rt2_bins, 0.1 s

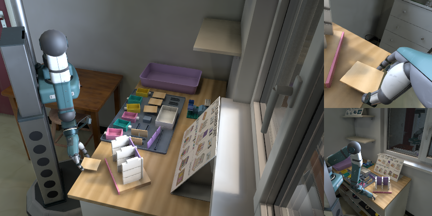R 96 -387 29, 36 -20 -91, -47 -88 0, 42, tips 15 6 124, 15 83 125, 6 44 63. Base. Camera 49 -1319 948, 34 75 -56, 92 -38 5

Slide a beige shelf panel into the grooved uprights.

0 131 120 134 129 133 138 183 128 128 128 128 128 128 128 128 128 128 128 128
